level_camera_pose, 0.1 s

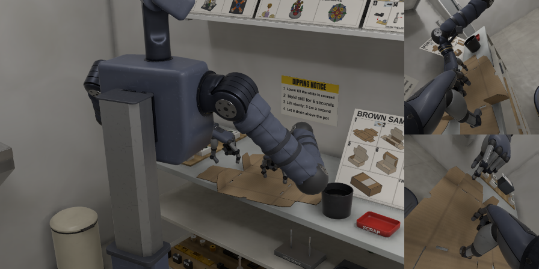R 223 842 1751, 2 100 5, -76 -1 65, 47, tips 15 3 124, 16 86 125, 6 44 74, -10 40 66, -21 39 60. L 54 783 1779, 14 99 -6, -90 15 40, 43, tips 16 -9 117, 15 -89 122, 6 -44 75, -10 -40 66, -22 -39 60. Base. Camera 878, -2 36 93, 100 4 0
R556711688502600505424499565047t500500500i500500500m500500500r500500500l500500500 L513696695514599494410515540043t500500500i500500500m500500500r500500500l500500500 B500500500

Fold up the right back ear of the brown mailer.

R566702683506599511438496578039t501507492i500493484l500500501 L516695697507600497411507545068t499519506i501486503
